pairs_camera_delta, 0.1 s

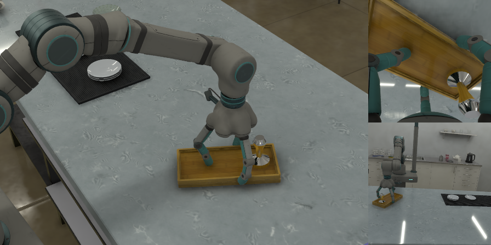R 116 95 1570, 0 80 60, 100 -2 2, 114, tips 0 -52 178, 70 24 179, -70 25 179. Camera 1054, -5 -80 -60

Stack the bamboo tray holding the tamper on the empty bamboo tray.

position x=+1 y=-1 z=-1 rotation rx=-0.1 ry=+0.3 rz=-0.4 grip=-29 thumb thumb_x=+0 thumb_y=-21 thumb_z=+3 index index_x=-19 index_y=+1 index_z=+0 middle middle_x=+19 middle_y=+1 middle_z=+0
